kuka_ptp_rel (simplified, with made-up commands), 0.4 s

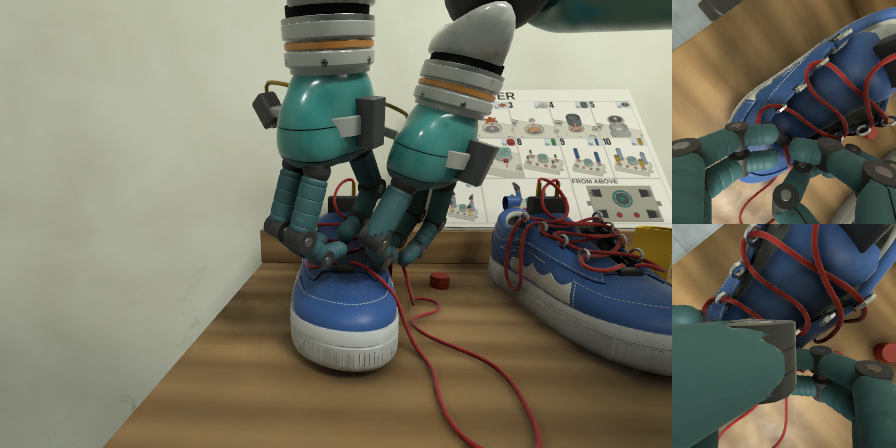R joints 107 61 -71 125 -104 75 -50, 471 -54 70, 28 23 -93, 76 -65 7, 0, tips 0 -6 129, 12 5 130, -12 7 129. L joints 153 41 -115 120 -90 54 65, 454 -2 89, 36 -4 -93, 69 -67 29, 8, tips 0 13 129, 12 -13 130, -12 -12 130. Torso joints 378. Base. Head 0 10. Camera 187 0 158, 98 0 -17, 0 -100 0

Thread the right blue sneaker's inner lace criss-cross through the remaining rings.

R: PTP_REL {A1 -4.18, A2 2.95, A3 2.91, A4 0.61, A5 1.12, A6 -7.48, A7 -3.61}
L: PTP_REL {A1 -0.93, A2 -0.12, A3 0.24, A4 -2.86, A5 1.02, A6 0.25, A7 -2.95}
L: GRIP(4.6)
L: SET_thumb({thumb_x 0.0, thumb_y -1.5, thumb_z -1.7})
L: SET_index({index_x 0.0, index_y 2.5, index_z -1.3})
L: SET_middle({middle_x 0.0, middle_y 2.7, middle_z -0.9})
